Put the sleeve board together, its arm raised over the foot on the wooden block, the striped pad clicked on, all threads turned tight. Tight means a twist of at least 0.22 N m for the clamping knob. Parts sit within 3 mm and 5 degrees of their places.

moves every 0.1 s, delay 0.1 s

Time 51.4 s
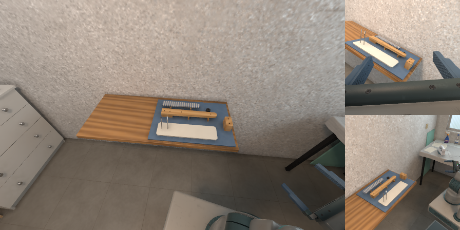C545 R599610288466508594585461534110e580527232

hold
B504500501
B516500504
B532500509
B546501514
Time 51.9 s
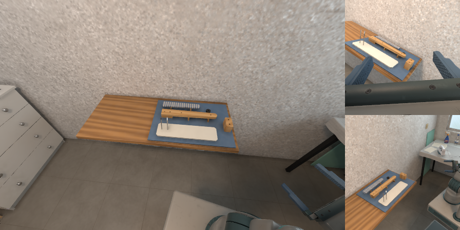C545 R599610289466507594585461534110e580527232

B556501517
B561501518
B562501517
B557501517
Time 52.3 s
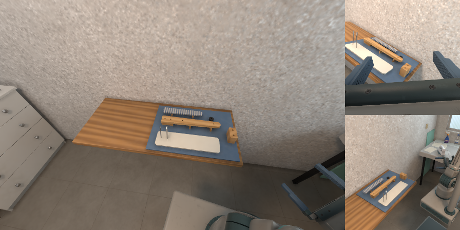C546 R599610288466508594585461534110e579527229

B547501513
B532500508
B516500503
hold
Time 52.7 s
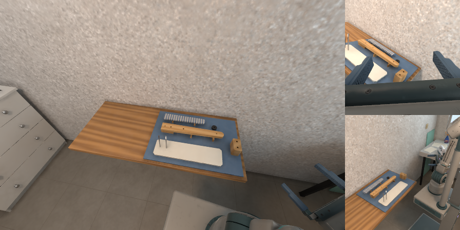C546 R599610288466508594585461535110e580527231

hold
hold
hold
hold
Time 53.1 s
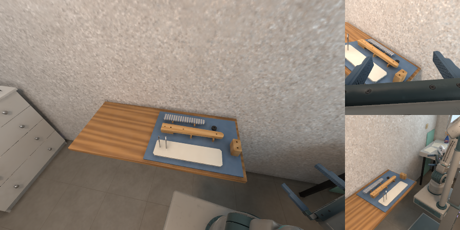C546 R599610288466508594585461534110e580527232

hold
R506503506496503501500
R514507513491505502500
R524509520487508503500
R531510525485509503500
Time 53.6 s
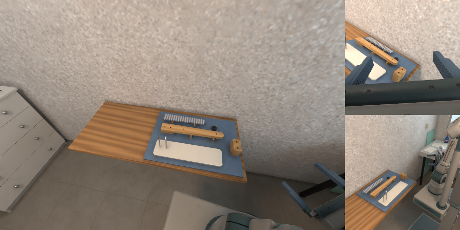C545 R601611291469512594587464534110e579526234

R530509529484510503500
R524509533483511503500
R516509537483512503500
R510510540483511503500
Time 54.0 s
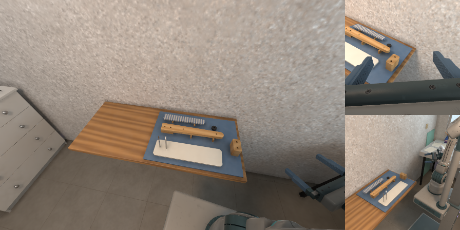C545 R613615302480531593593475529110e575524241

R503511542483511503500
R498512542483511503500
R490513542483511503500
R486515541483511504500
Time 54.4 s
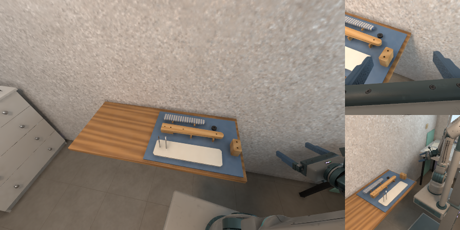C546 R615619318491551586597485519110e568521249

R480518538483511504500
R476520533483511503500
R472523527483511503500
R470524521483511503500
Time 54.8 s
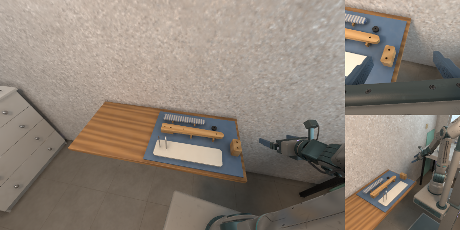C546 R608626334500569572600494507110e562520254

R471525514484510503500
R473524508486509503500
R476522504487509503500
R480520502487508503500
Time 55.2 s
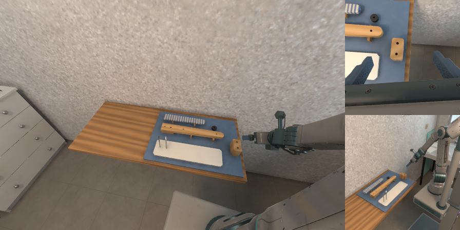C546 R596636341505583555600498494110e562521259

R482520503487508503481
R487528507488508502500
R492536513490507502464
R497540516493505501500
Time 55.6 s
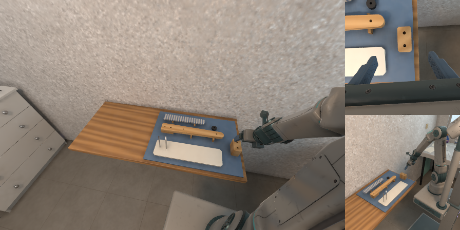C545 R589645343507591540599500483091e561522270

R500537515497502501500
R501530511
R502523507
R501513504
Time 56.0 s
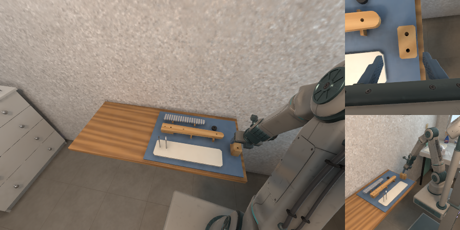C546 R589660348507594534598500479072e568529286

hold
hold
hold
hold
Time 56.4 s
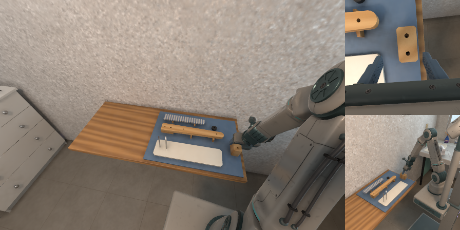C545 R589663349507594534598500479072e571531288

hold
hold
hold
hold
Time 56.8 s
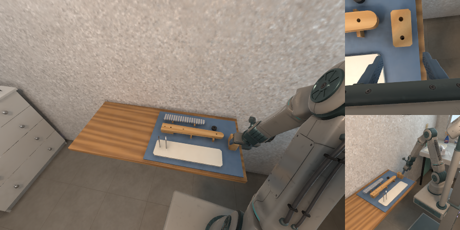C545 R589663349507594534598500479072e571531288

R500500502
R502500510500501500500
R503500519501502500500
R504500526501502499500
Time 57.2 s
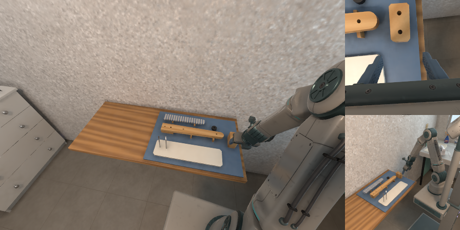C545 R589663351507594534598500479072e570532289

R504500527501502499500
R504500524500502500500
R504500518500502500500
R502500509
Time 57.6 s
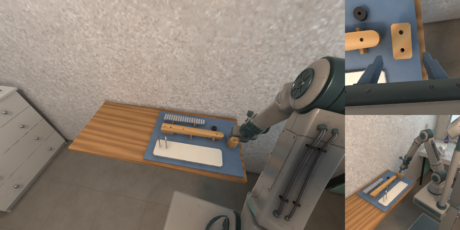C546 R591663361509593535597500476072e567534296

hold
hold
hold
hold
R501507503
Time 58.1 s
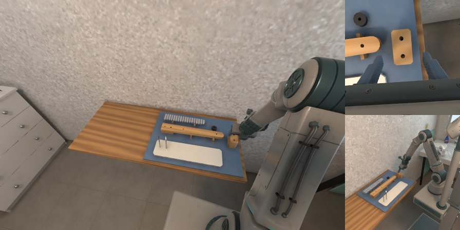C546 R591663363509593535597500475072e566535298

R501514505
R501519506
R501518506
R501516505501500500500
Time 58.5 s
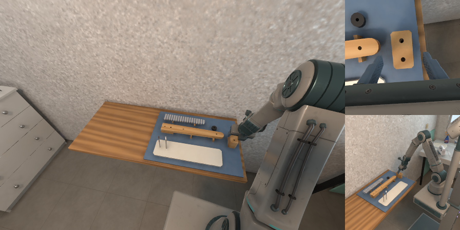C546 R591668365509593535597500475072e568538301

R501515506
R501514506
R501512505
R501507503
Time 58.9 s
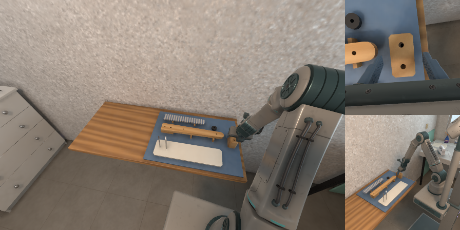C545 R592674367509593535597500475072e573543305

hold
R500500500
hold
hold
R500500500500500500460
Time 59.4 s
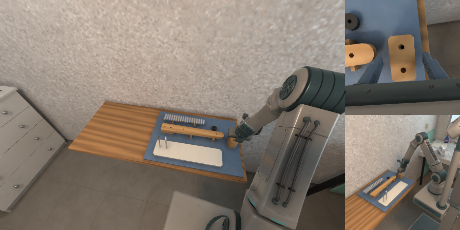C546 R592676368509593535597500475072e574544306

R500500500500500500460
R500500500500500500460
R500500500500500500460
R500500500500500500490
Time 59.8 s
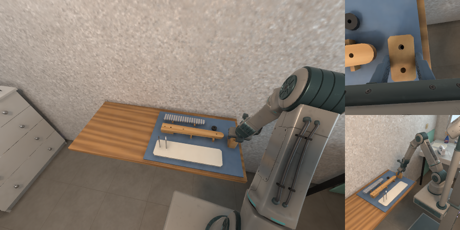C546 R592676368509593535597500475044e574544306

R500500500500500500490
R500492500500500500490
R500477500
R499460500500499500500e481477478
R496448499500498500500e476472471
R489447499500494500500e476473469
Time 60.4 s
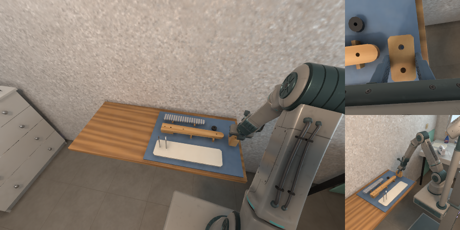C546 R592668368509593535597500475044e569539302

R476453500500488500500e479477470
R465467500500483500500e486484476
R460481501500481500500e492490484
R458491501500480500500e496495491
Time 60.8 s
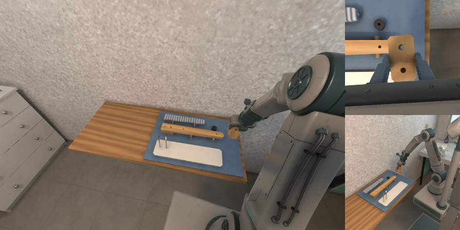C545 R584650368504593536599500490044e561530290

R457495501500479500500e498497494
R457495500500479500500
R458495499500479500500
R458495500500479501500
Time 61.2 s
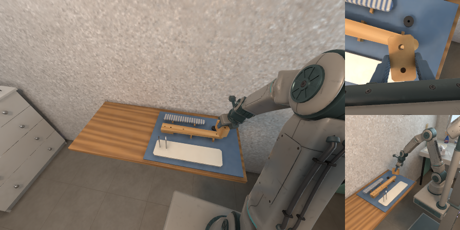C546 R567647368494593536598500518044e559528287

R458494500500480501500
R458494500500480500500
R457494499500479500500
R458495499500479500500
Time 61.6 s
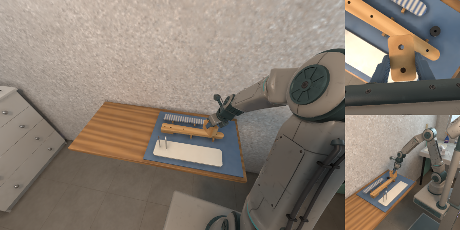C546 R549645368484593532589500545044e557528287

R458495499500480501500
R458494499501480501500
R458494499500479500500e499503506
R459494499500479500500
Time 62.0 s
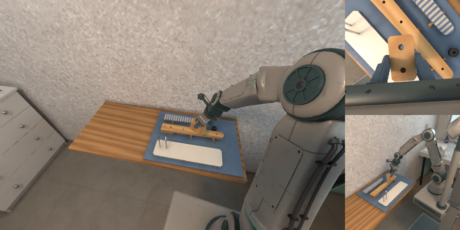C546 R532643368475593527573500569044e556528288

R459495499500479500500
R458494499500480501500
R458494499500480501500
R461495499500480500500
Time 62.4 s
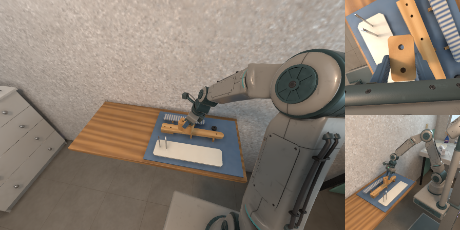C546 R515641368469593518550500587044e554530292

R464495499500481500500
R469496499500485500500
R477496499501489501500
R486498499501493501500
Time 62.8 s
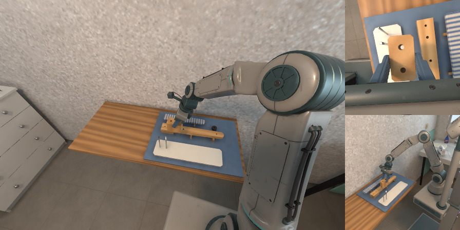C546 R501639368465593509526500596044e551532297

hold
R499499500
hold
hold
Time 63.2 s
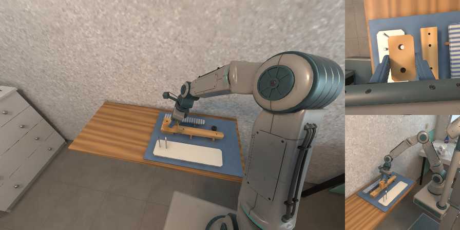C546 R497639367464593508520499598044e551533298

R492500493
R483501486499500500500
R475501480
R475501481
R481503484
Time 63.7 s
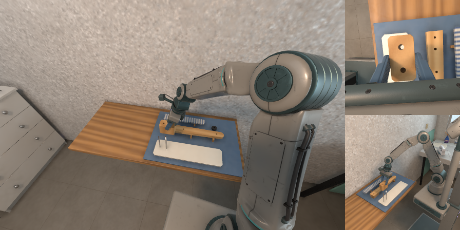C546 R491639363464593507520500598044e548532297

R487506489
R494509495
R498511498
R500511500
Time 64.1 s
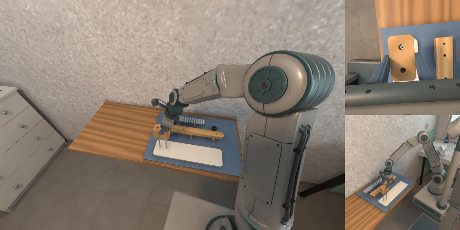C545 R485641358464593507520500598044e545532296

R500510500
R500506500
hold
hold
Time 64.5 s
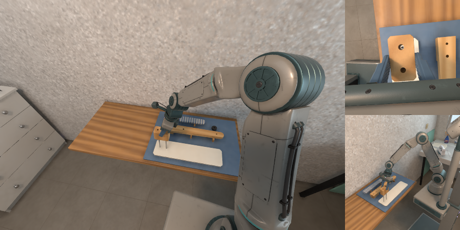C546 R485645358464593507520500598044e545533299

hold
hold
R500512500e502506510
R500526500e502512518
R501538500
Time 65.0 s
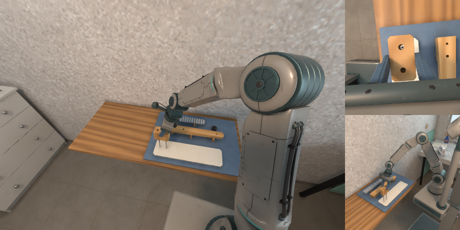C545 R485647358464593507520500598044e545534300

R501541500
R500540499
R500537500
R500528500
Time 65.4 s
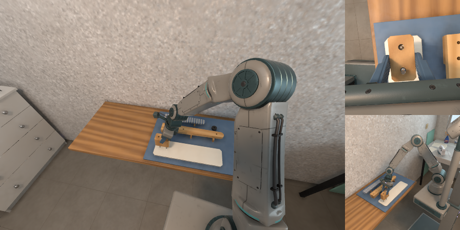C545 R485663358464593507520500598044e544541310

R500520499
R500513500
R501509500
R500505500
